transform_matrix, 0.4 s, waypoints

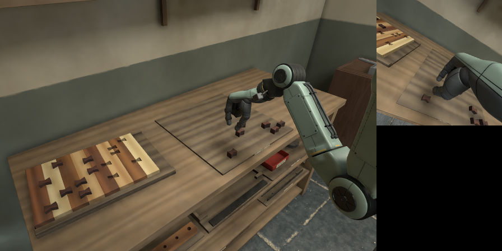R 456 -97 163, 9 13 -99, 97 -22 6, 9, tips 19 37 149, 21 76 151, 8 53 90, -13 48 79. Base. Camera 89 557 649, 56 -61 -56, -74 -67 0
matrix: 0.212 0.973 0.091 0.456 0.966 -0.223 0.128 -0.097 0.145 0.060 -0.988 0.163; gripper: 0.009; thumb: 0.019 0.037 0.149; index: 0.021 0.076 0.151; middle: 0.008 0.053 0.090; ring: -0.013 0.048 0.079
base: 0.000 0.000 0.000

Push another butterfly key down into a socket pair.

matrix: 0.215 0.973 0.084 0.449 0.966 -0.225 0.125 -0.111 0.140 0.054 -0.989 0.164; thumb: 0.019 0.036 0.149; middle: 0.007 0.052 0.089
